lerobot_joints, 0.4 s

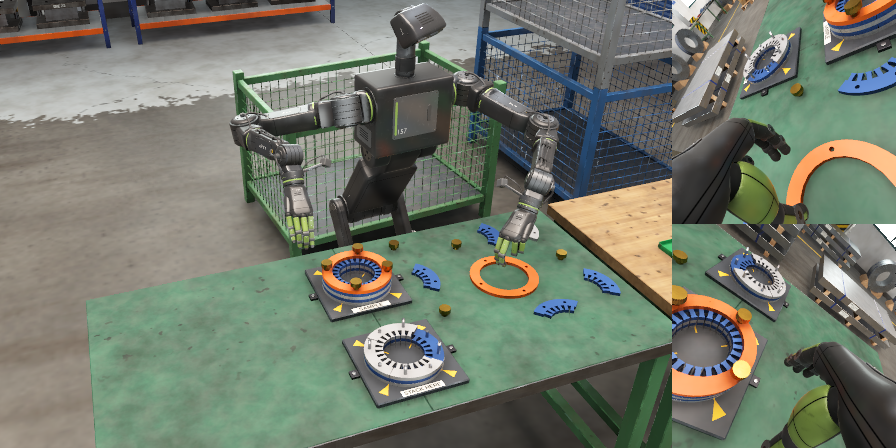R joints 112 114 -108 124 70 -62 23, 333 -482 170, 0 0 -100, 99 -17 0, 96, tips 15 -12 123, 21 106 124, 4 106 125, -13 107 122, -28 104 102. L joints 81 20 -88 63 98 -51 -29, 601 27 109, 2 1 -100, -41 91 0, 58, tips 15 -10 125, 23 -84 126, 6 -84 126, -10 -40 66, -22 -39 60. Torso joints 444. Base. Camera 1861 -1061 1217, -78 34 -53, 41 91 -1
{"right_j1.pos": 111.9, "right_j2.pos": 114.3, "right_j3.pos": -108.3, "right_j4.pos": 124.1, "right_j5.pos": 70.0, "right_j6.pos": -61.9, "right_j7.pos": 23.5, "right_grip.pos": 100, "right_thumb_x.pos": 15.0, "right_thumb_y.pos": -12.1, "right_thumb_z.pos": 123.1, "right_index_x.pos": 21.1, "right_index_y.pos": 105.7, "right_index_z.pos": 124.2, "right_middle_x.pos": 4.0, "right_middle_y.pos": 106.3, "right_middle_z.pos": 125.3, "right_ring_x.pos": -12.5, "right_ring_y.pos": 106.7, "right_ring_z.pos": 121.6, "right_little_x.pos": -28.1, "right_little_y.pos": 104.4, "right_little_z.pos": 102.2, "left_j1.pos": 80.6, "left_j2.pos": 20.2, "left_j3.pos": -88.0, "left_j4.pos": 63.2, "left_j5.pos": 98.4, "left_j6.pos": -51.0, "left_j7.pos": -29.3, "left_grip.pos": 61, "left_thumb_x.pos": 15.2, "left_thumb_y.pos": -10.4, "left_thumb_z.pos": 124.6, "left_index_x.pos": 23.3, "left_index_y.pos": -83.6, "left_index_z.pos": 125.5, "left_middle_x.pos": 6.2, "left_middle_y.pos": -83.6, "left_middle_z.pos": 125.6, "left_ring_x.pos": -10.0, "left_ring_y.pos": -40.5, "left_ring_z.pos": 66.1, "left_little_x.pos": -21.6, "left_little_y.pos": -39.3, "left_little_z.pos": 59.6, "t1.pos": 443.8, "forward.pos": 0.0, "left.pos": 0.0, "turn_left.pos": 0.0}

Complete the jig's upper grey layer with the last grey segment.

{"right_j1.pos": 111.9, "right_j2.pos": 114.1, "right_j3.pos": -108.5, "right_j4.pos": 123.8, "right_j5.pos": 70.0, "right_j6.pos": -61.7, "right_j7.pos": 23.5, "right_grip.pos": 100, "right_thumb_x.pos": 14.9, "right_thumb_y.pos": -12.0, "right_thumb_z.pos": 123.1, "right_index_x.pos": 21.1, "right_index_y.pos": 105.6, "right_index_z.pos": 124.3, "right_middle_x.pos": 3.9, "right_middle_y.pos": 106.3, "right_middle_z.pos": 125.3, "right_ring_x.pos": -12.6, "right_ring_y.pos": 106.7, "right_ring_z.pos": 121.6, "right_little_x.pos": -28.2, "right_little_y.pos": 104.3, "right_little_z.pos": 102.2, "left_j1.pos": 80.5, "left_j2.pos": 19.8, "left_j3.pos": -87.9, "left_j4.pos": 62.6, "left_j5.pos": 98.5, "left_j6.pos": -51.1, "left_j7.pos": -29.6, "left_grip.pos": 61, "left_thumb_x.pos": 15.2, "left_thumb_y.pos": -10.5, "left_thumb_z.pos": 124.6, "left_index_x.pos": 23.3, "left_index_y.pos": -83.5, "left_index_z.pos": 125.5, "left_middle_x.pos": 6.0, "left_middle_y.pos": -84.2, "left_middle_z.pos": 125.6, "left_ring_x.pos": -10.0, "left_ring_y.pos": -40.4, "left_ring_z.pos": 66.2, "left_little_x.pos": -21.5, "left_little_y.pos": -39.3, "left_little_z.pos": 59.4, "t1.pos": 443.8, "forward.pos": -57.5, "left.pos": 27.8, "turn_left.pos": 6.2}
